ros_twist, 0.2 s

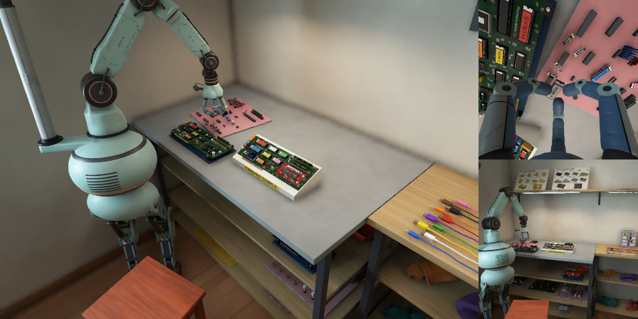R 165 -419 90, 1 -1 -100, 47 -88 1, 19, tips 0 -19 132, 14 8 132, -14 8 132. Base. Camera -1304 -469 805, 83 -2 -55, -7 -100 -6

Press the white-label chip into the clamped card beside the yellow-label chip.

twist: {linear: {x: -0.160, y: 0.154, z: -0.007}, angular: {x: 0.02, y: 0.01, z: 0.30}}
gripper: {position: 0.016}
thumb: {thumb_x: 0.000, thumb_y: 0.000, thumb_z: 0.000}
index: {index_x: 0.000, index_y: 0.000, index_z: 0.000}
middle: {middle_x: 0.000, middle_y: 0.000, middle_z: 0.000}
cmd_vel: {linear: {x: 0.000, y: 0.000}, angular: {z: 0.00}}
